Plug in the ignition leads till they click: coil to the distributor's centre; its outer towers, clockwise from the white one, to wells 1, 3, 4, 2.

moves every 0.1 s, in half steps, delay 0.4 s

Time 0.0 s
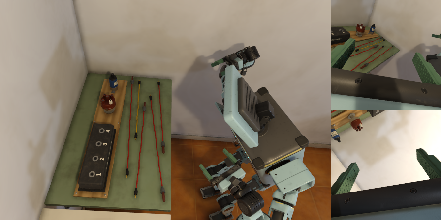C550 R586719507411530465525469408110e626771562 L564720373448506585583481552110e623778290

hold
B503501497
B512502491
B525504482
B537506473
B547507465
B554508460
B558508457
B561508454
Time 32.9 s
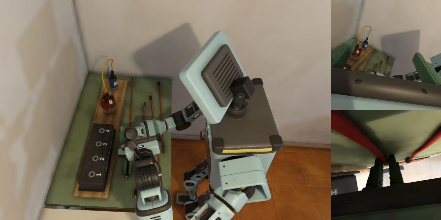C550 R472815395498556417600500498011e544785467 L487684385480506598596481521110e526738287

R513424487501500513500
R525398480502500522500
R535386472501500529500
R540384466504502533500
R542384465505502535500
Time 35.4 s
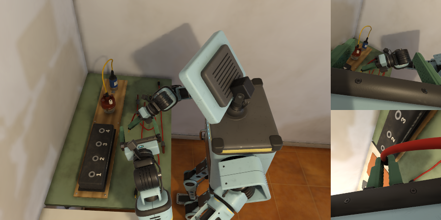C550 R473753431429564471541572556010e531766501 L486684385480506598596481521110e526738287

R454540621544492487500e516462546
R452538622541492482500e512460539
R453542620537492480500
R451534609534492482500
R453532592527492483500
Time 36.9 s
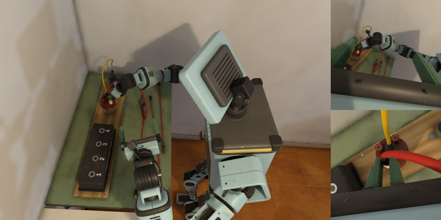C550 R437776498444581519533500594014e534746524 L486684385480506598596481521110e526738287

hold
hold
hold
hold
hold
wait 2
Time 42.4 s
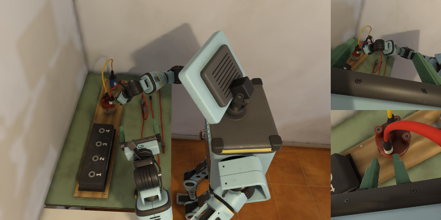C550 R446780492441578521531499595026e539749527 L487684385480506598596481520110e526738287

R522488393517486497500e449508428
R517492420512490497500e462506441
R509494450509494499500e476502461
R505500478e489500481
hold
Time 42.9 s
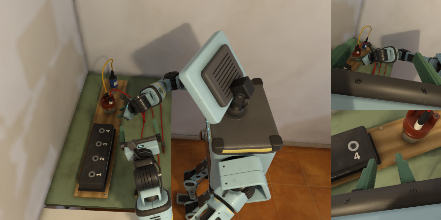C550 R456776463439575525519483597044e528752514 L486684385480506598596481520110e526738287

R500500500
hold
hold
R505498501508498498495
R515494505517494494493
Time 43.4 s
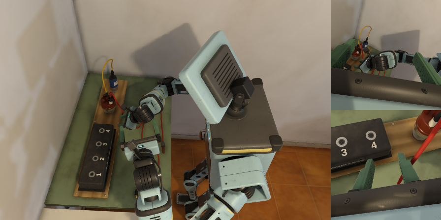C550 R459774451438573528514476596044e522753504 L486684385480506598596481520110e526738287

R526486508530488491500
R536480509542482489500e478458502
R535480507541482487500e461412509
R528484508534488487500e456384508
R526486512531492486500e463386497
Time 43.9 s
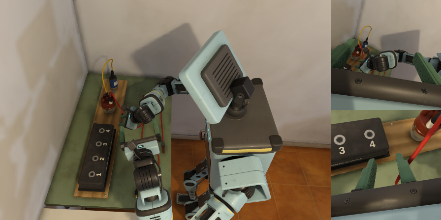C550 R460773451439573531511470595037e521752504 L486684385480506598596481521110e526738287

R531482512535490481500e468386482
R539478511542486472500e470378466
R544478515545486466500e477388458
R544482518544488461500e486408457
R539498533541488456500e495426468
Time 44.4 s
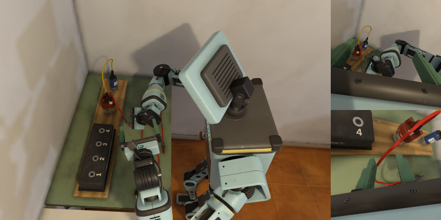C550 R469769454441565547494438578037e512729504 L486684385480506598596481520110e526738287

R529518555537488452500e503434482
R518540580533488450500e509450499
R510554594529488447500e511482522
R508564603523488446500e513512541
R508568605520488444500e516532553
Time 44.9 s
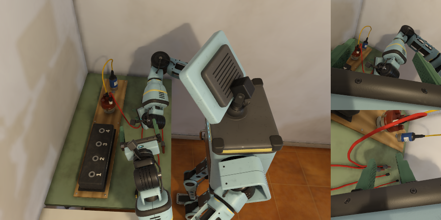C550 R480765459452559565462419545037e508702495 L487684384480506598596481520110e526738287

R507564604515488444500
R508566603511488442500e524538555
R507566601507486442500e530550561
R507568601503486442500e540564569
R507566589501488451500e538568559
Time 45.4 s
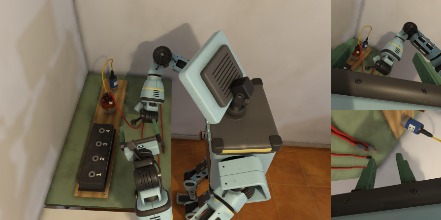C550 R483780485473559576421441517037e511699502 L486684385480506598596481521110e526738287

R505558570499490463500e527552537
R504544545498492478500e517538520
R501528521500496488500e511526510
R501514506e505516504
R501506502
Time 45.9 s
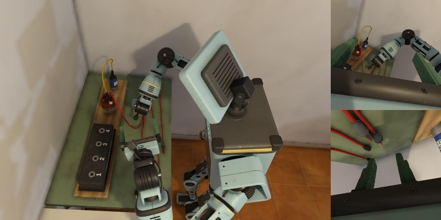C550 R484798512496562578401488504037e519714519 L486684385480506598596481521110e526738287

hold
hold
R500500500
R502504511497500499500
R504508521e519510519
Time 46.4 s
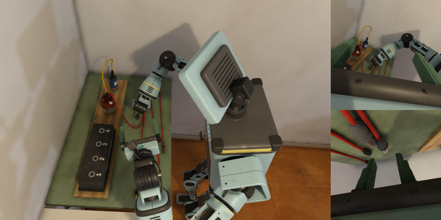C550 R485805519501563578400500501037e522720522 L486684385480506598596481521110e526738287

R505514535497498499500e528516527
R506518545496498500500e531512528
R505520544496500500500e530512526
R505522535496500500500e527518521
R504530521e513522511
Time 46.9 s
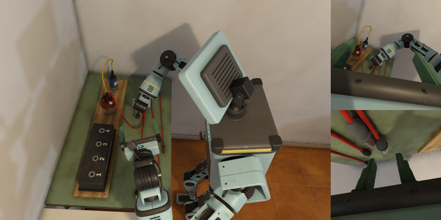C550 R485806521500564577400500500037e524721524 L486684384480506598596481520110e526738287

R499530510
R496524500
R492514498
R486508499
R475502501
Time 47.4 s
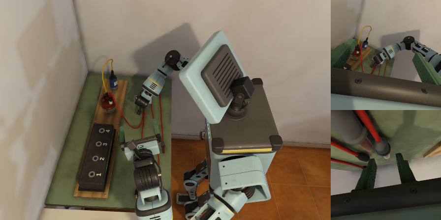C550 R486812531500567575400500500037e530726529 L486684385480506598596481520110e526738287

R471500499
R475500497
R485500490
R494500483
R499502475
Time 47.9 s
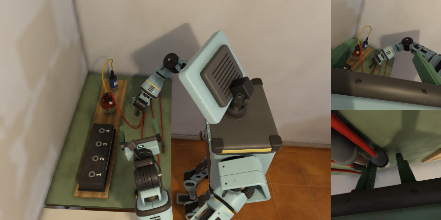C550 R483816531500567575400500500037e528729527 L487684385480506598596481521110e526738287

R500502469
R501502474
R499502482
R499502491
R501500497
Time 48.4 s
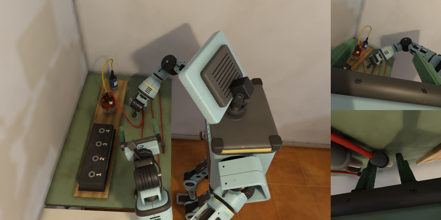C550 R479816528500567575400500500037e525730523 L487684385480506598596481521110e526738287

hold
R500500500500500500463
hold
hold
hold
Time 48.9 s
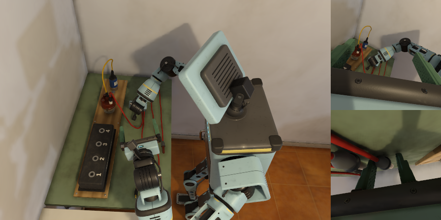C550 R479817523500567575400500500037e524731522 L486684385480506598596481521110e526738287

hold
hold
hold
hold
hold
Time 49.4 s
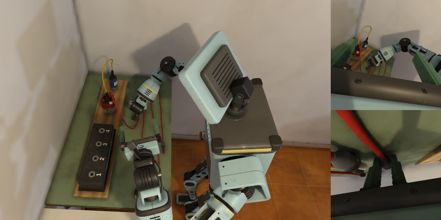C550 R479817523500567575400500500018e524731522 L486684385480506598596481521110e526738287

hold
hold
R498484497500500504500
R497466490501500509500
R491450466499502522500e500472507
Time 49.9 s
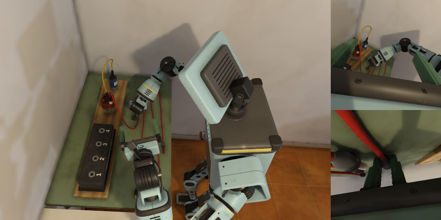C550 R479817523500567575400500500018e524731522 L486684385480506598596481521110e526738287

R485440437497504534500e495472499
R480440409496504544500e487482487
R475446393493504551500e478494476
R475452389488504554500e474500469
R474452387484504554500e473502467
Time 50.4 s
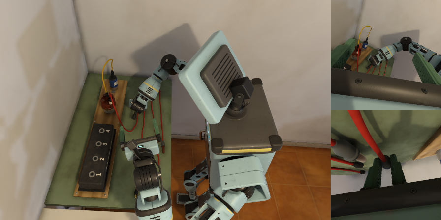C550 R478810520494567574400491500018e524727523 L486684385480506598596481520110e526738287

R475450384478504553500e474502464
R476452383473504549500e474504462
R475448382467502546500e476502461
R476452383463502543500e478506460
R476456383458502539500e477508458
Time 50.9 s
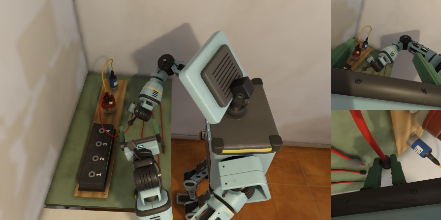C550 R472795491466564569416447508018e519724517 L486684385480506598596481520110e526738287

R474458380453502535500e478508455
R465468381450504530500e481516453
R458480380447504525500e486522450
R454496378444504520500e487528447
R450502378444504515500e488532446
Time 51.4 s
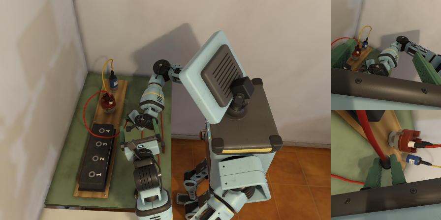C550 R466781459441564550445423533018e512726505 L486684385480506598596481520110e526738287

R450504378441506507500e491534442
R453502379443506502500e494530440
R453502379444508496500e496528432
R452504382445508491500e498526427
R451506396453506489500e500518430
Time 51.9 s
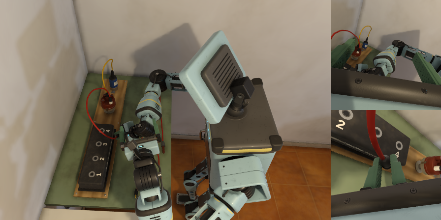C550 R455777425429568519463441572018e508732490 L486684385480506598596481521110e526738287

R449508416463506490500e501510432
R448508445477504493500
R449508470488502496500
R459506487
R474504495
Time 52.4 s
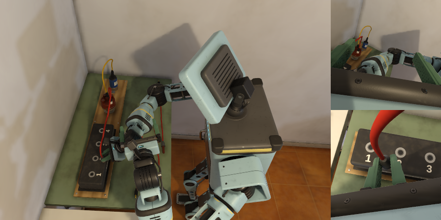C550 R442777393434574489469487594018e507739471 L486684385480506598596481521110e526738287

R487502498500498500500
hold
R499500503500500500500
hold
hold
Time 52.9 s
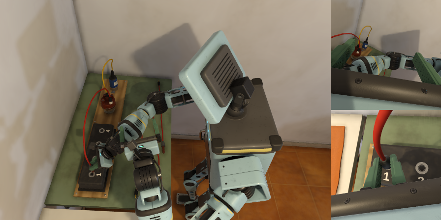C550 R431779384437576482471500596018e507738459 L486684385480506598596481521110e526738287

hold
hold
hold
R497512495
R494520490
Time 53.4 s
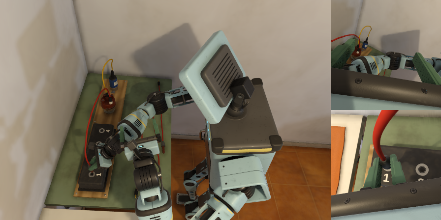C550 R430779384437576481471500596018e507738459 L486684385480506598596481521110e526738287

R495520491
R498514497
R500512500
R501514502
R500524500
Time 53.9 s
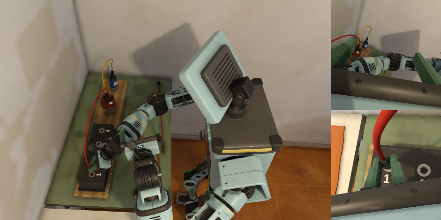C550 R430781383437576481471500596018e508739457 L486684385480506598596481521110e526738287

R500534500
R500540500
R500546500
R500550500
R500552500
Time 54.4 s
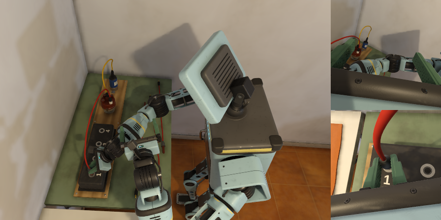C550 R429786382437576481471500596019e509741455 L487684385480506598596481521110e526738287

R500542500
R500532500
hold
hold
hold
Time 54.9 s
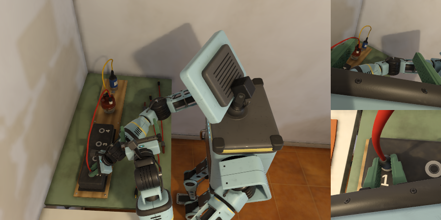C550 R429794382436575481472500596019e511745454 L487684385480506598596481521110e526738287

hold
R500516500502500499500e497498499
R498504501500500500510
R500502500500500500509
hold
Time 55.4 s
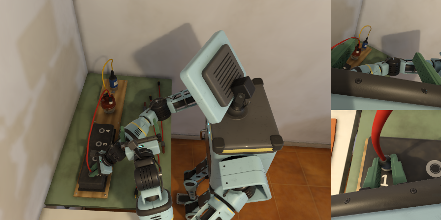C550 R429794382436574481472501596019e511746454 L487684385480506598596481521110e526738287

R500494500
R503500501
R511500503
R525498506
R546492510497502499500
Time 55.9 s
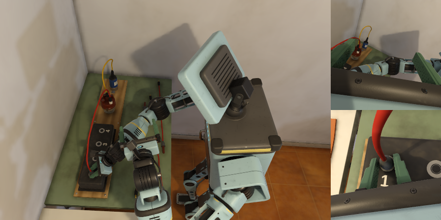C550 R429794382436574481472501596028e510745455 L486684384480506598596481521110e526738287

R562488509492504498500
R563488497481510495500
R561492482466516490500e515530528
R556494466457522486500e519536516
R552494459450524483500e524544504
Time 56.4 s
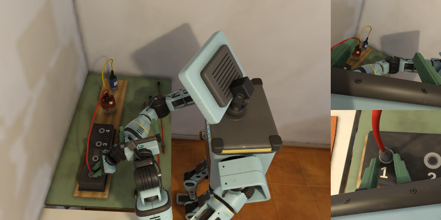C550 R435793384436574480472501596028e510747461 L486684385480506598596481521110e526738287

R555496455448524480500e529548499
R551494457451524476500
R553494456452524471500
R555496455453524468500
R551496457456522466500
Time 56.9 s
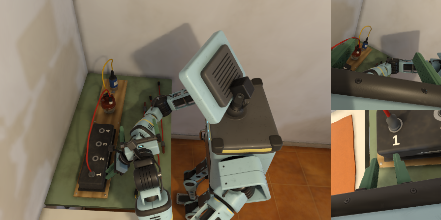C550 R452790378439572467490535593028e515756468 L486684385480506598596481521110e526738287

R552496459458522465500
R553496463460522461500e534534479
R550500470462522457500e534530482
R538510489468522454500
R530520507470520450500
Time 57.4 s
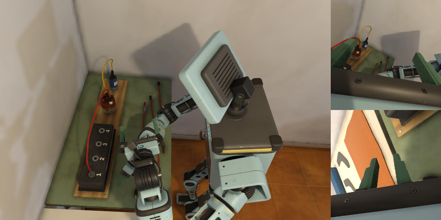C550 R466788367450569447526570567028e524769464 L486684385480506598596481521110e526738287

R524526520472520449500
R521528527476520449500
R520528530480520447500
R520530530483520445500e523518512
R520530530487522444500e518514510
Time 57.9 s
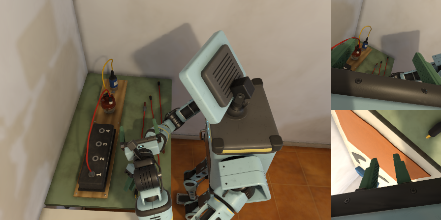C550 R478789362466567434567566533028e534778461 L487684385480506598596481520110e526738287

R518530529491520447500
R516534518493516457500
R510538505496512467500
R505532497499506479500
R501522495499502491500
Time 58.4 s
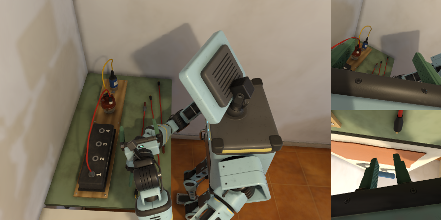C550 R483797370487566426596527507028e542784463 L486684385480506598596481521110e526738287

R500512496
hold
R500500500
hold
hold
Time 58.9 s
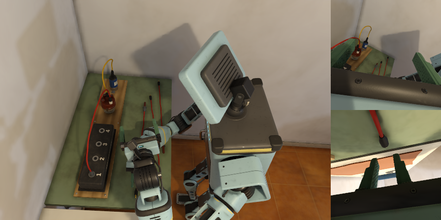C550 R486805372498566425600500498028e545785461 L486684385480506598596481521110e526738287

R502510499498500501500
R502520496
R502528492498500501500
R502530487
R503530489
R501526490
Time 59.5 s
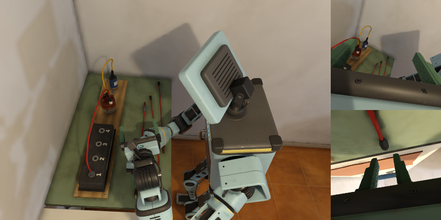C550 R486807372498565424600500498028e545785461 L486684385480506598596481521110e526738287

R499522491
R499514494
R498508497
R499504498
hold
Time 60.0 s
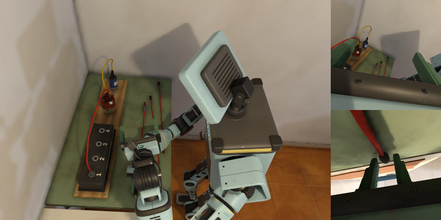C550 R486814369498565424600501498028e547786459 L486684385480506598596481521110e526738287

R499504498500500500471
hold
hold
hold
hold
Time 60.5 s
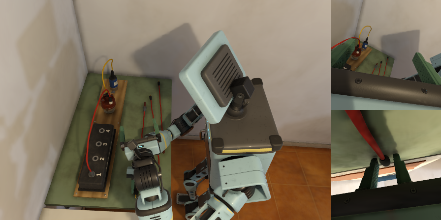C550 R486815368498564424600501498028e547786458 L487684385480506598596481521110e526738287

hold
R497486502500502504500
R496468509500502512500
R490448530501504525500
R479438555504508537500
R469438577510510548500
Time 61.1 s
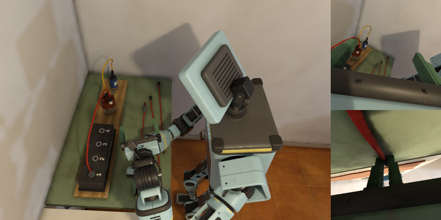C550 R486815368498564423600500498010e547786458 L487684385480506598596481521110e526738287

R464444592513510553500e518506576
R464448599520512553500e516502577
R464450599527512552500
R462448600533514548500
R465448601539514542500
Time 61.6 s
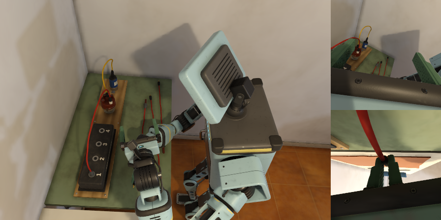C550 R482802380475564427596528493010e551788469 L487684385480506598596481520110e526738287

R467450604547514535500e485480549
R468454606551514530500e475474548
R467460608554514523500e470470546
R470470612558516514500e466466544
R471476614558516507500e465460542
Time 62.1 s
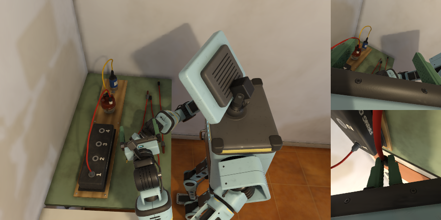C550 R472788407438560449571571497010e553787486 L487684385480506598596481520110e526738287

R472482620560514499500e465456542
R473486622558512488500e461452540
R473486622556512480500e462450537
R476484622553512475500e461448533
R475484620549512468500e461446528
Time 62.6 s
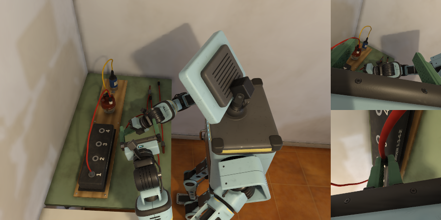C550 R463778438422562491557577529010e545778499 L487684385480506598596481520110e526738287

R463488604541510463500e456446513
R447490586534508463500e449446493
R427498558526504466500e441450472
R414502536518502472500e437452454
R419504533512502481500
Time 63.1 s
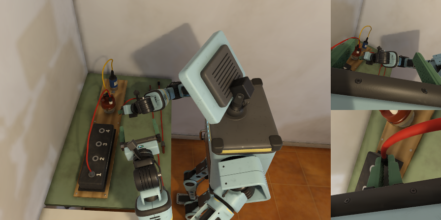C550 R456774471436569533573542555010e535765509 L486684385480506598596481521110e526738287

R434504538508502486500
R451508543504500491500
R466508544
R476506533500500500500
R485504521500500500500
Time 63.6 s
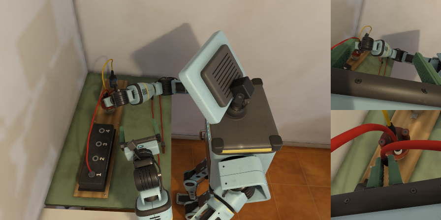C550 R436773487458574552582506557010e520751502 L486684384480506598596481521110e526738287

R492502510
hold
hold
hold
hold
